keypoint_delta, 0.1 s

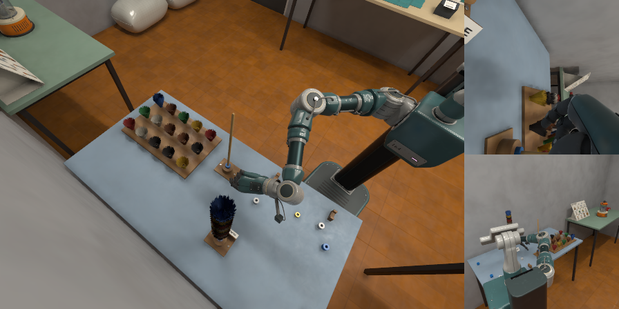R 89 788 337, -18 74 65, -98 -13 -13, 55, tips 15 -3 124, 15 89 125, 6 44 75, -10 40 66, -22 39 60. Base. Camera 898, 6 87 49, 100 -6 0

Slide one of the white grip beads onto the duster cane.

R507495506496524464518525476t500507500i500489500m500500500r500500500l500500500
